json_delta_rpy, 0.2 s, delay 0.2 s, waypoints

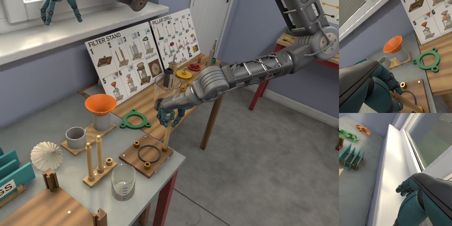R 459 -209 1136, 0 0 -100, 100 0 0, 96, tips 15 -12 123, 21 106 124, 4 106 125, -13 107 122. L 280 268 938, 3 4 -100, -69 73 0, 9, tips 15 -34 125, 24 -58 125, 6 -57 126, -10 -43 57. Base. Camera 714 735 1489, -53 -58 -62, -80 58 14

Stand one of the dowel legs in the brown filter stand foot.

{"right": {"position": {"x": 0.0, "y": -0.1, "z": 0.0}}, "left": {"position": {"x": -0.5, "y": 0.1, "z": 0.0}, "grip": 0.24, "thumb": {"thumb_x": -0.1, "thumb_y": 5.8, "thumb_z": 0.0}, "index": {"index_x": 0.2, "index_y": -7.6, "index_z": 0.1}, "middle": {"middle_x": 0.0, "middle_y": -9.5, "middle_z": 0.1}, "ring": {"ring_x": 0.0, "ring_y": 1.0, "ring_z": 5.0}}, "base": {"forward": 0.1, "left": -0.1, "turn_left": 0.0}}
